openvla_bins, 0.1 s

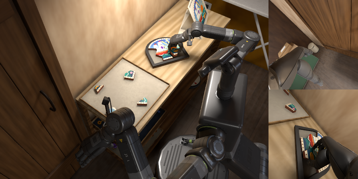R 261 -252 1609, 1 57 82, -95 -25 18, 24, tips 15 19 124, 15 72 125, 6 45 63, -10 42 56, -22 42 51. L -142 226 913, 2 57 82, 93 -31 19, 96, tips 15 12 123, 21 -106 124, 4 -106 125, -13 -107 122, -28 -104 102. Base. Camera 1240, -1 -57 -82

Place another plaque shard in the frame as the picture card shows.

128 129 129 128 129 127 24 127 126 128 128 129 128 128 128 128 128 128 128 128 128 128 128 128 128 128 128 128 255 128 128 128 128 128 128 128 128 128 128 128 128 128 128 128 128 128 128
